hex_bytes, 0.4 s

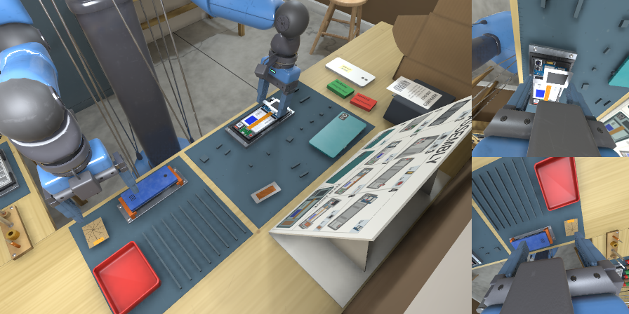R -260 445 245, 0 100 0, -84 0 -55, 94. L 74 530 575, -15 98 -13, 64 -1 -76, 69. Base. Camera 581, -4 80 60, 100 4 0

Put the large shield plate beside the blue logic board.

80080080080080080000083D7CB89F7F37E97E34B5800800800
